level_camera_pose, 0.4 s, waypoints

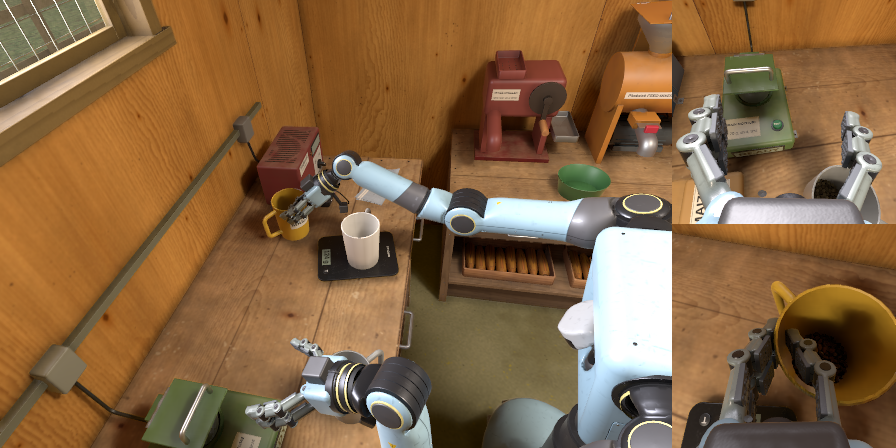R -210 722 846, -78 61 -9, -9 4 100, 3. L -160 605 313, -82 46 36, 39 -1 92, 104. Camera 1704, -7 67 74, 99 10 0
R447681462422561491491504600003 L460651328418546536539499592104

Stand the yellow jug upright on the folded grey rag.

R448677462421561491491503600000
